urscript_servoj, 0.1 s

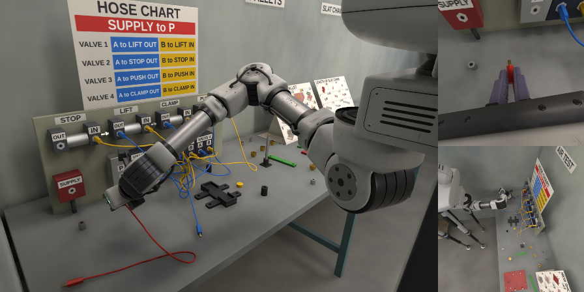R joints 21 109 -112 119 -132 76 104, 759 220 83, 74 -4 -67, 6 -99 13, 11. Torso joints 611. Base. Camera 100 467 504, 69 -63 -36, -67 -74 2
servoj([0.3655, 1.8973, -1.9486, 2.0755, -2.3101, 1.3296, 1.8193])
rq_move(230)
set_torso([0.611])
set_base([0.000, 0.000, 0.0000])

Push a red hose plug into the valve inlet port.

servoj([0.3804, 1.9089, -1.9366, 1.9655, -2.2528, 1.3623, 1.6417])
rq_move(255)
set_base([0.000, 0.000, 0.0001])
